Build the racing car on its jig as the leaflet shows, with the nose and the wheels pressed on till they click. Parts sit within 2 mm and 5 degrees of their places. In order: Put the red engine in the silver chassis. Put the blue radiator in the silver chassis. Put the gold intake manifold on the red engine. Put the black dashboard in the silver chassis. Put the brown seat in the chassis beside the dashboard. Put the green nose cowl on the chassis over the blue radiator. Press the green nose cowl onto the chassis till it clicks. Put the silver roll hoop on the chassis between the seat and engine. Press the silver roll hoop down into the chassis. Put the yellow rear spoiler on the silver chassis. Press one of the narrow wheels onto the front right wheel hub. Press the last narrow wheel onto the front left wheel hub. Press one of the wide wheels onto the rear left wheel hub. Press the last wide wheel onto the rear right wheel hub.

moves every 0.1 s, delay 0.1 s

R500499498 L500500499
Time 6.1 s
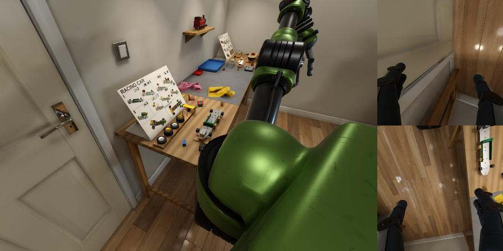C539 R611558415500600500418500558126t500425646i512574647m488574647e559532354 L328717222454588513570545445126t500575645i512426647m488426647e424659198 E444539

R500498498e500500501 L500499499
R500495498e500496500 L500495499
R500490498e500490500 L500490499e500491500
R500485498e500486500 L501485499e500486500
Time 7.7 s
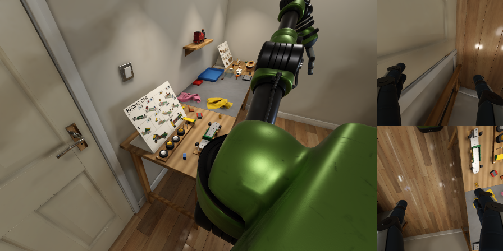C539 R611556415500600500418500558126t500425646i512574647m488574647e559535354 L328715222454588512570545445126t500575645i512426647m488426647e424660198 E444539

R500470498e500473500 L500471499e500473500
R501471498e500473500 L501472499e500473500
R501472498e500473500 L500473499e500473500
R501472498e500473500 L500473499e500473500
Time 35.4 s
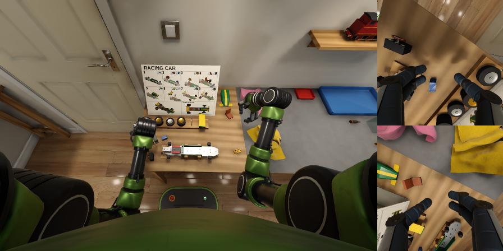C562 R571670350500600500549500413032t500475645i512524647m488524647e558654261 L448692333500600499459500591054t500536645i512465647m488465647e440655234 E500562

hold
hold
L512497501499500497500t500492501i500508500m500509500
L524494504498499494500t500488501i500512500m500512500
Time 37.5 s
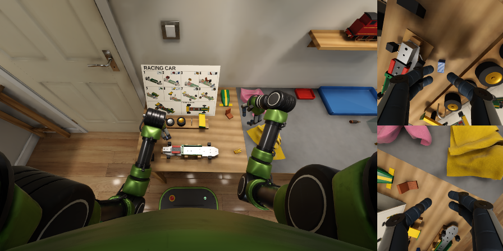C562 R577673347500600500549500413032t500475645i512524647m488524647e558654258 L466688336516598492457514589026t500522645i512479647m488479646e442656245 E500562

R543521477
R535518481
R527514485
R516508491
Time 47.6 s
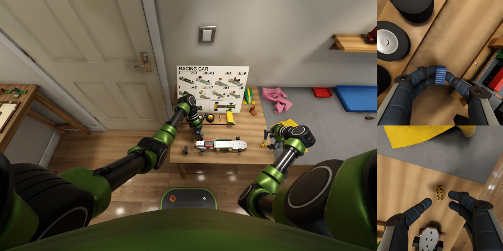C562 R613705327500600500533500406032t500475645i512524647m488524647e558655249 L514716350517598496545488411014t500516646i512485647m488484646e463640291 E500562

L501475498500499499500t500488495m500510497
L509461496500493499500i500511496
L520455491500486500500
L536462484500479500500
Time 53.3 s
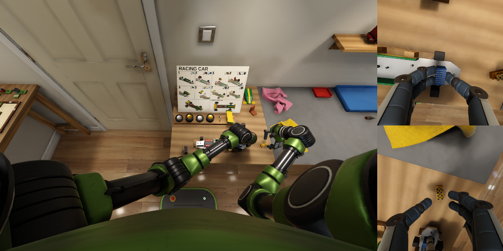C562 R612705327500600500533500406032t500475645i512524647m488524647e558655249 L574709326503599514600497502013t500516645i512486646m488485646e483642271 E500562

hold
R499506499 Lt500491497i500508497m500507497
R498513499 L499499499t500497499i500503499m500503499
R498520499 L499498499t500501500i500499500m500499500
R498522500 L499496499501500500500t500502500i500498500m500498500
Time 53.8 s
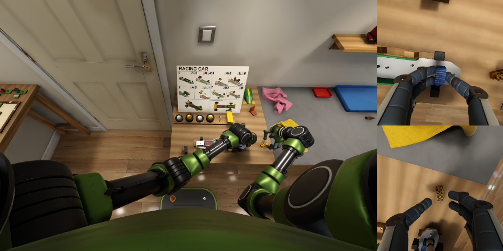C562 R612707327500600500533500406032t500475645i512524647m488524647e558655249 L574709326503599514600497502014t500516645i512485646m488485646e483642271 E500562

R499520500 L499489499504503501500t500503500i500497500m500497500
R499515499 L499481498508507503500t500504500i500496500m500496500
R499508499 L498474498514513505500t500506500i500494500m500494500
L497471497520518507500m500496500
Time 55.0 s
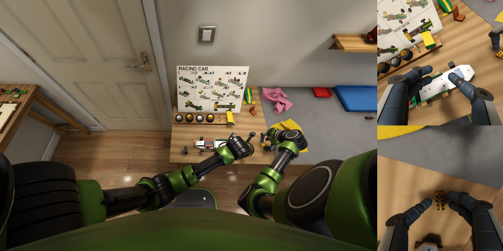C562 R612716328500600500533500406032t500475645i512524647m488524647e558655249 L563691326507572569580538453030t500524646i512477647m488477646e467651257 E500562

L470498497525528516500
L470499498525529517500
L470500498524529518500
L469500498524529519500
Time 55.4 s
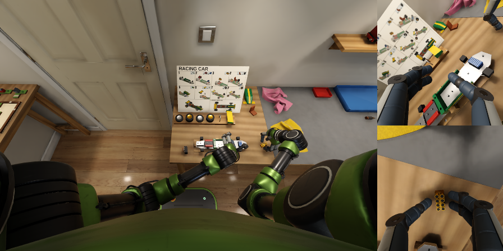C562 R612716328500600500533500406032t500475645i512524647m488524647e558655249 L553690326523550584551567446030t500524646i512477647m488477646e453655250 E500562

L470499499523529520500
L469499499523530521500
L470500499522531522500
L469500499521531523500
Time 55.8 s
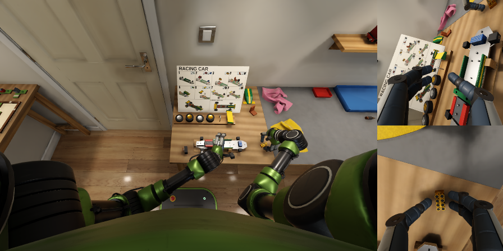C562 R612716328500600500533500406032t500475645i512524647m488524647e558655249 L542689326544533583514589457030t500524646i512477647m488477646e441656243 E500562

L470499500520530523500
L470499500519530524500
L470499500518530525500
L470499500517531526500
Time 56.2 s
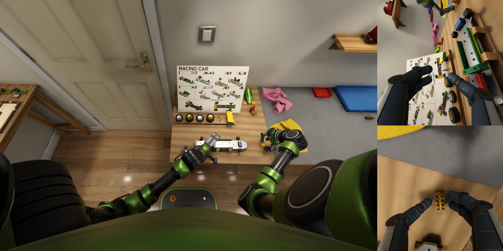C562 R612716328500600500533500406032t500475645i512524647m488524647e558655249 L532689326566529570475595483030t500524646i512477647m488477646e432655237 E500562

L471499500516530526500
L471499500515530526500
L472499500514530527500
L471499500513529528500
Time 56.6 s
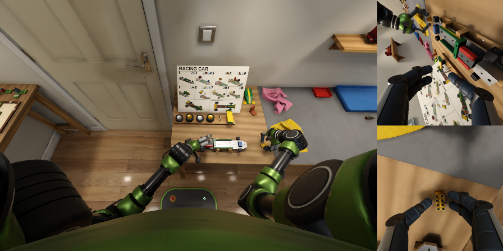C562 R612716328500600500533500406032t500475645i512524647m488524647e558655249 L522689326578540549447583518030t500524646i512477647m488477646e430654232 E500562

L472499500511529528500
L472499500510528528500
L472500499509528528500
L472500499508527528500
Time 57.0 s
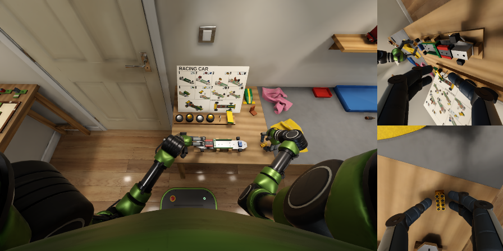C562 R612716328500600500533500406032t500475645i512524647m488524647e558655249 L512690326575560528435557550030t500524646i512477647m488477646e433654231 E500562

L472500500507527529500
L472501500506526529500
L471502499505526529500
L471504499503525529500
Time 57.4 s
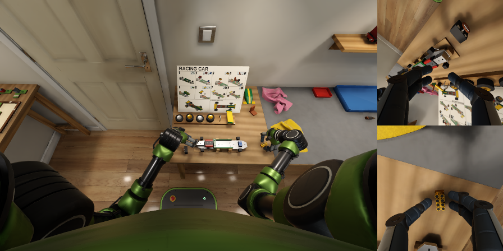C562 R612716328500600500533500406032t500475645i512524647m488524647e558655249 L501690326556582513441528576030t500524646i512477647m488477646e435655234 E500562

L471507499502524529500
L473510500501523528500
L478515500501521526500
L483519499500519523500
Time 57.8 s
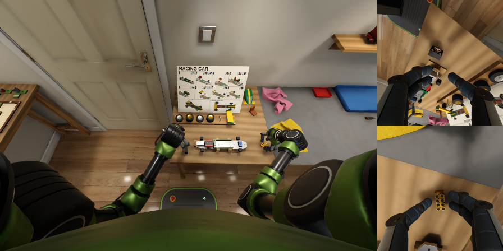C562 R612716328500600500533500406032t500475645i512524647m488524647e558655249 L491693326526597503461508592030t500524646i512477647m488477646e437655237 E500562

L487520498500514518500
L490517499500510512500
L494511499500505507500
hold
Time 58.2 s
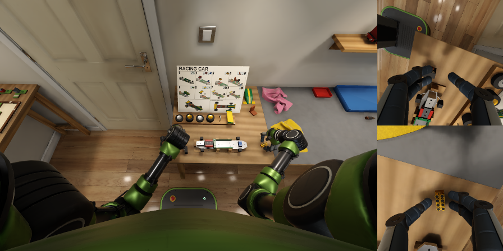C562 R612716328500600500533500406032t500475645i512524647m488524647e558655249 L485700326502600500479500598030t500524646i512477647m488477646e438655238 E500562

hold
hold
Rt500504500i500496500m500496500
Rt500505500i500495500m500495500
hold
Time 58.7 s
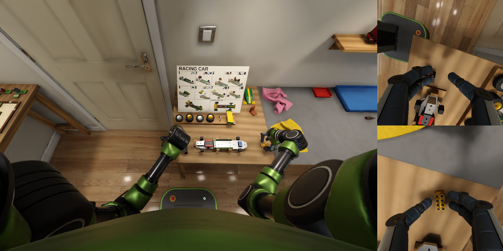C562 R612716328500600500533500406030t500476645i512523647m488523647e558655249 L484701326500600500481500598030t500524646i512477647m488477646e438655239 E500562

Rt500505500i500495500m500495500
Rt500505500i500495500m500495500
Rt500505500i500495500m500495500
Rt500505500i500495500m500495500
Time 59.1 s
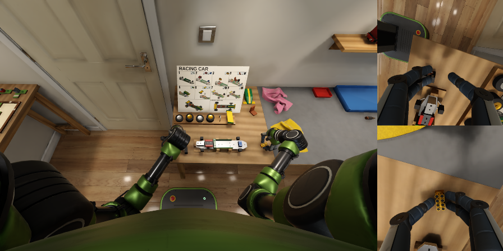C562 R612716328500600500533500406018t500482645i512517647m488517647e558655249 L484701326500600500481500598030t500524646i512477647m488477646e438655239 E500562

Rt500505500i500495500m500495500
Rt500499500i500498500m500498500
Rt500504499i500497499m500497499
Rt500508496i500494497m500494497
Rt500512495i500492497m500492497
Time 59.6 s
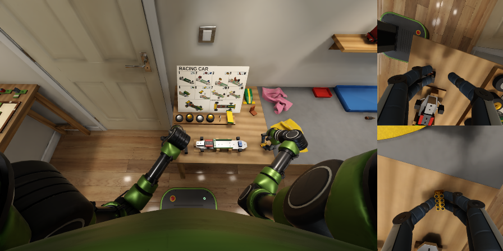C562 R612716328500600500533500406012t500484646i512514647m488514647e558655249 L484701326500600500480500598030t500524646i512477647m488477646e438655239 E500562

R499498499500499499500m500493497
R499490499501496497500i500492497m500492497
R497481499501491493500
R494475499503483487500
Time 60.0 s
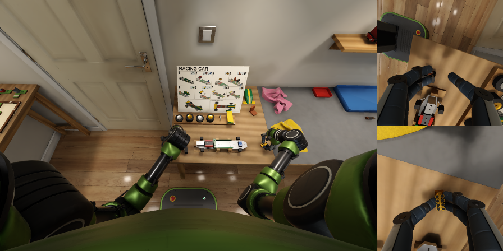C562 R612715328501600500534500406009t500487645i512513647m488513646e558655249 L484701326500600500480500598030t500524646i512477647m488477646e438655239 E500562

R490474499504475482500
R485479500505469479500
R480485502505465478500
R477491504505462479500
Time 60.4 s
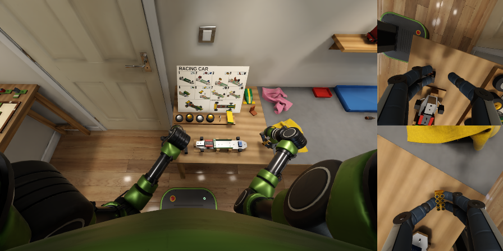C562 R610707328520598507558494419009t500487645i512513647m488513646e553656244 L484701326500600500480500598030t500524646i512477647m488477646e438655239 E500562

R477494507505461480500
R477494509506460481500
R478493510506460481500
R478493512505459481500
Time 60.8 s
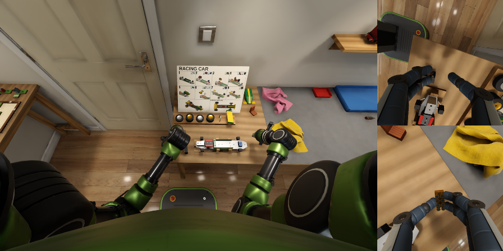C562 R602704331536589527586479453009t500487645i512513647m488513646e548655237 L484701326500600500480500598030t500524646i512477647m488477646e438655239 E500562

R479493513504459481500
R479494514504459481500
R480495514504459482500
R480497513504459482500
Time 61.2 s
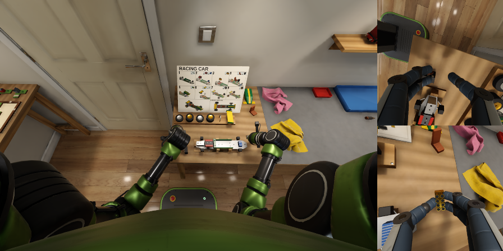C562 R595701336537578551591459498009t500487645i512513647m488513646e547655233 L484701326500600500480500598030t500524646i512477647m488477646e438655239 E500562

R480499511505459482500
R480499509505459482500
R480499506505459481500
R479498504505458481500
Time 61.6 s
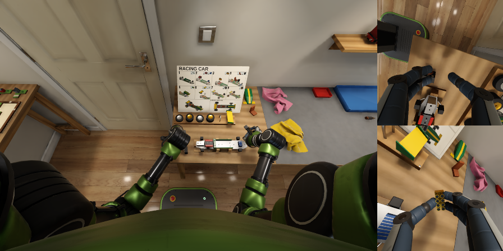C562 R588700341522568570570439537009t500487645i512513647m488513646e547655233 L484701326500600500480500598030t500524646i512477647m488477646e438655239 E500562

R479498502505458481500
R479496501506459482500
R479495500506459482500
R479494498506459481500
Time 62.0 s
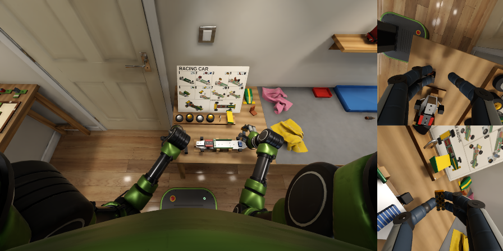C562 R580700343498561580527424559009t500487645i512513647m488513646e547655232 L484701326500600500480500598030t500524646i512477647m488477646e438655239 E500562

R478493497506459480500
R477493496506460481500
R477493495506460481500
R476494493506460481500
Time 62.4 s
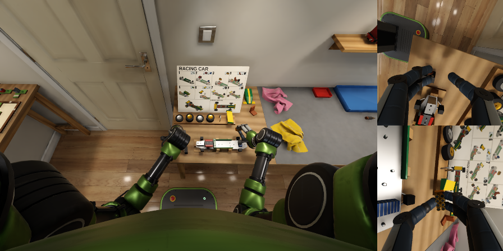C562 R571698343472559576478419555009t500487645i512513647m488513646e547655232 L484701326500600500480500598030t500524646i512477647m488477646e438655239 E500562

R475495492507459480500
R474495491507459480500
R474495490507459480500
R474495490506460481500
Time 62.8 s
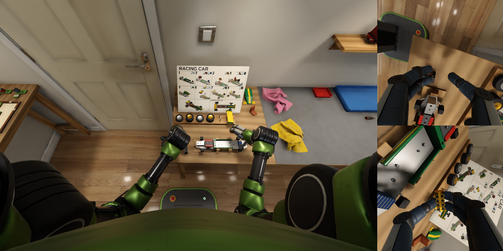C562 R562696340451563560438426527009t500487645i512513647m488513646e548655231 L484701326500600500480500598030t500524646i512477647m488477646e438655239 E500562

R475495490506460481500t500509497i500491497
R475495491505460480500
R475495491505460480500
R474494491505460480500
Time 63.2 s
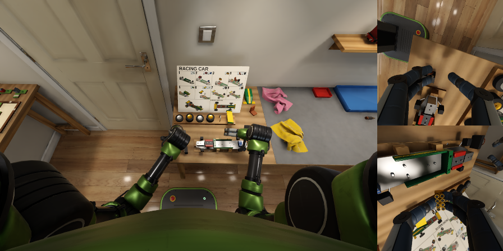C562 R553695337443573538418444485009t500487645i512513647m488513646e549655230 L484701326500600500480500598030t500524646i512477647m488477646e438655239 E500562

R474494491505460480500
R473494490505460480500
R472494490505461480500
R471495490506461480500
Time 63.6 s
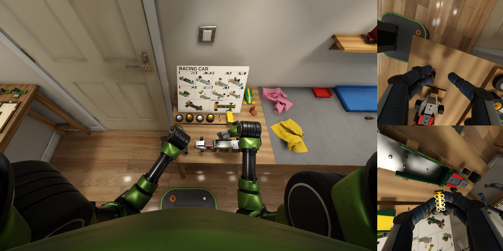C562 R544693333450586515426467442009t500487645i512513647m488513646e551655230 L484701326500600500480500598030t500524646i512477647m488477646e438655239 E500562

R471496489506461480500
R473499489506461480500
R476502489506462479500
R480507492506466480500
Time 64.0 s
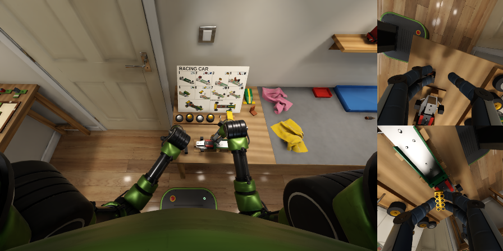C562 R534692330471596501456487411009t500487645i512513647m488513646e554655230 L484701326500600500480500598030t500524646i512477647m488477646e438655239 E500562

R483512494505471482500
R489516496503478485500
R494517498502485489500
R498512499
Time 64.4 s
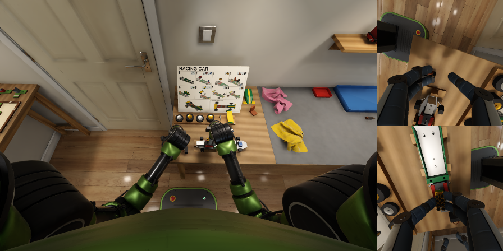C562 R528696328494600499491499400009t500487645i512513647m488513646e557655230 L484701326500600500480500598030t500524646i512477647m488477646e438655239 E500562

R499506499501497498500
hold
hold
hold
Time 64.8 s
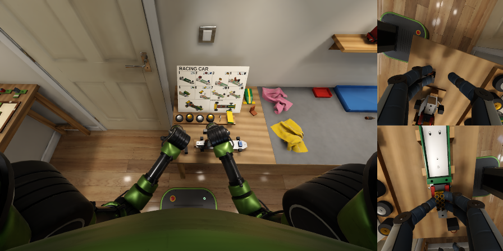C562 R528699328500600500499500400009t500487645i512513647m488513646e557655229 L484701326500600500480500598030t500524646i512477647m488477646e438655239 E500562

R500500499499500500500 Lt500504500i500496500m500496500
R500501499498500500500 Lt500511500i500489500m500489500
R500501499497500500500
R500501499497501500500
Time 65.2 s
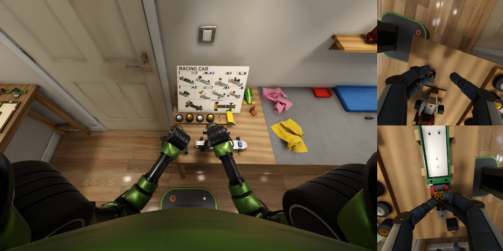C562 R528700328499600499499499400009t500487645i512513647m488513646e557655230 L484701326500600500480500598042t500530646i512471647m488471646e438655239 E500562

hold
R500501499
Lm500499500
hold
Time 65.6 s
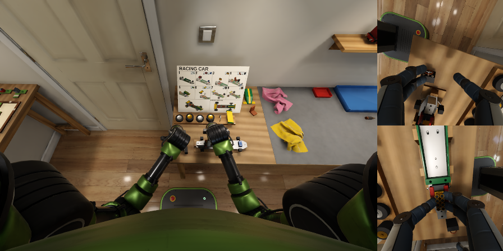C562 R528700327499600497498496400009t500487645i512513647m488513646e556655231 L484701326500600500480500598051t500535646i512466647m488467646e438655239 E500562

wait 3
R501499500500500499500
R501500500
hold
R500501499
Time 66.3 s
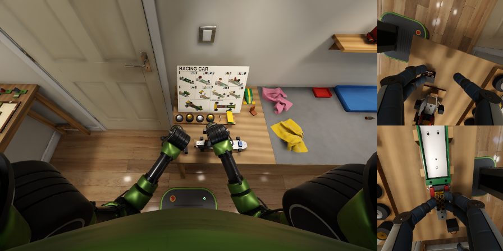C562 R528700328500600496498496400009t500487645i512513647m488513646e556655231 L484701326500600500480500598052t500535646i512466647m488466646e438655239 E500562

R500502498
R500504498
R500504499
R500504499
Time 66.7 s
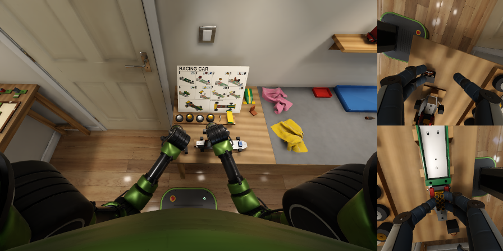C562 R528701328500600496498496400009t500487645i512513647m488513646e556655231 L484701326500600500480500598052t500535646i512466647m488466646e438655239 E500562

R500503499
R500502499
hold
hold
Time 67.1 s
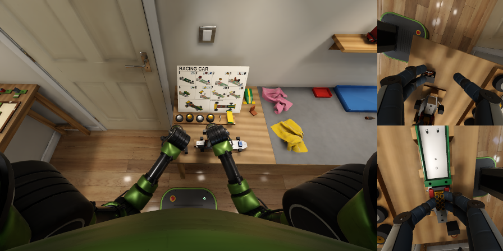C562 R528703328500600496498496400009t500487645i512513647m488513646e556655231 L484701326500600500480500598052t500535646i512466647m488466646e438655239 E500562

hold
Rt500504498i500495498m500496498 L507497495500502500500
R500498499t500500499i500499500m500499500 L514495491500505500500
Rt500498500i500502500m500502500 L522493487500508500500
R500496499t500498500i500503500m500503500 L525493485500509500500
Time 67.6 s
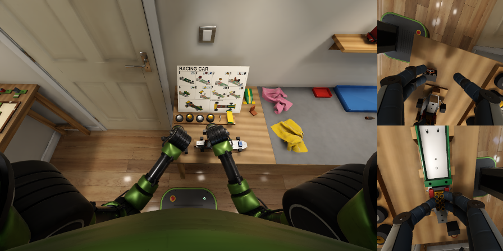C562 R528703328500600496498496400010t500486645i512513647m488513646e556655231 L486701325500600500483500599052t500535646i512466647m488466646e438655239 E500562

R500487499500501500500t500497500i500504500m500504500 L520499488500507499500
R503476499500504500500t500492500i500508500m500508500 L512505492500505499500
R516469496500508500500t500484500i500516500m500515500 L505507496
R533468493500513500500t500478501i500522500m500522500 L502505497
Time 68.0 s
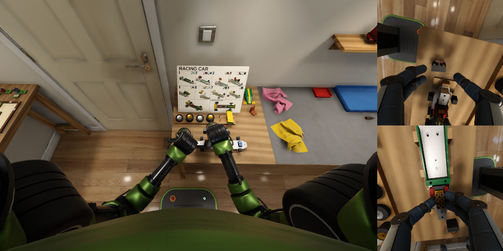C562 R528699328500600496496496400019t500482645i512517647m488518647e556655232 L493700321500600500492500600052t500535646i512466647m488466646e438655239 E500562

R549472489500517500500t500481500i500520500m500520500
R559476487500520500500
R564480486499522499500t500494500
R566482486499524499500
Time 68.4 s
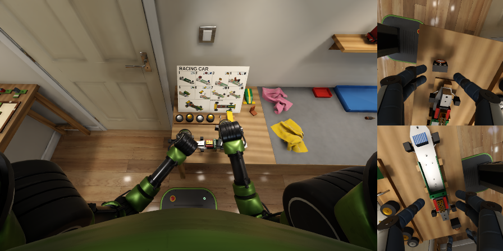C562 R543688324499600497477496403062t500460645i512539647m488539647e555654227 L494702320500600500493500600052t500535646i512466647m488466646e437655239 E500562

R566483487499524499500
R566484486500524499500
R566485486500524499500
R566485486500524499500
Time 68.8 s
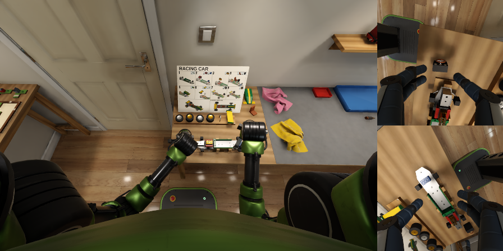C562 R567682320497600497450496414067t500457646i512541647m488541647e550654225 L494702320500600500493500600052t500535646i512466647m488466646e437655239 E500562

R566485487500523499500
R565485487500522499500
R560487488499519499500
R552488489499515498500
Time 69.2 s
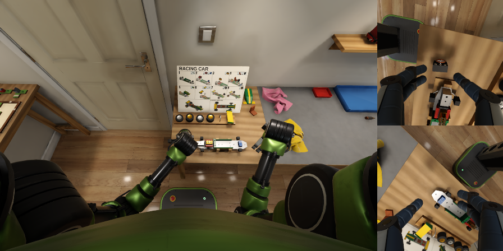C562 R590677315496600498427496431067t500457646i512541647m488541647e547655232 L494702320500600500493500600052t500535646i512466647m488466646e437655239 E500562

R542490491499510498500
R532492493500507499500
R519495495
hold
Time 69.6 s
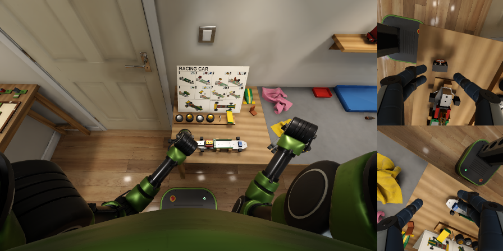C562 R606673311497600498418496443067t500457646i512541647m488541647e550656239 L494702320500600500493500600052t500535646i512466647m488466646e437655239 E500562

hold
hold
hold
L500506500
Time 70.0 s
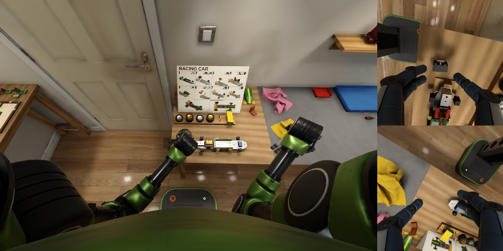C562 R609673311497600498417496444067t500457646i512541647m488541647e550656240 L494702320500600500493500600052t500535646i512466647m488466646e437655239 E500562

L500513500
L500520499
L500523499
L499520498
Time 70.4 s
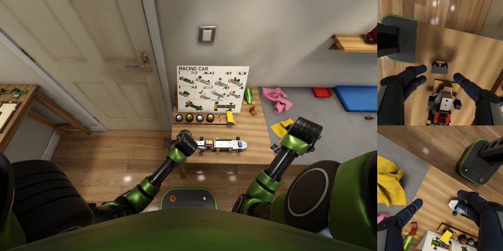C562 R609673311497600498417496444067t500457646i512541647m488541647e550656240 L494706321500600500493500600052t500535646i512466647m488466646e437655239 E500562

L499515499
L499508499
hold
L500501499
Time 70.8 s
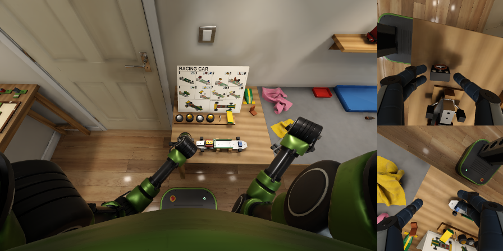C562 R609673311497600498417496444067t500457646i512541647m488541647e550656240 L494712320500600500493500600052t500535646i512466647m488466646e437655239 E500562

hold
hold
Lt500496500i500504500m500504500
Lt500495500i500505500m500505500
Lt500495500i500505500
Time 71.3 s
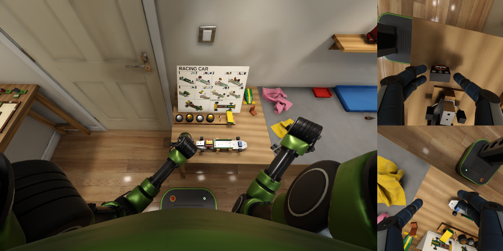C562 R609673311497600498417496444067t500457646i512541647m488541647e550656240 L494712320500600500493500600051t500534646i512467647m488467646e437655239 E500562

Lt500495500i500505500m500505500
Lt500494500i500505500m500505500
Lt500494500i500505500m500505500
Lt500494500i500505500m500505500
